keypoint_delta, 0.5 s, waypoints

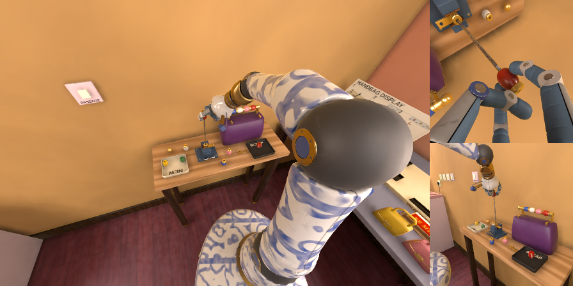R -35 416 503, -59 74 33, -64 -68 36, 32, tips 0 28 102, 20 10 148, -19 10 149. Camera 674, 0 76 66, 100 0 0

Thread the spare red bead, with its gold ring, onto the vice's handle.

R500566501490490505509511494t500500500i494499498m506498498
